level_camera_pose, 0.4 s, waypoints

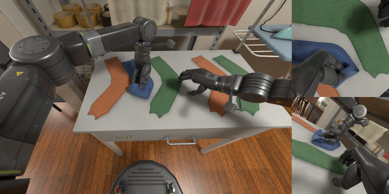R 171 389 320, -35 89 29, -68 -45 58, 47, tips 15 16 125, 21 78 125, 4 78 125, -12 78 122, -28 80 110. L -19 397 334, -23 62 -75, -18 -79 -59, 0, tips 16 -36 125, 22 -52 126, 1 -50 125, -13 -47 122, -28 -49 110. Base. Head 0 46. Camera 1252, 0 82 57, 100 0 0
R543597330465589529432455558047t500500500i500500500m500500500r500500500l500500500 L495599334477562425482421441000t500500500i500500500m500500500r500500500l500500500 B500500500 E500500

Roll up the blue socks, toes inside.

Ri500501500r500499500 L495600334477563426482423439000t504463482i497523489m503510495
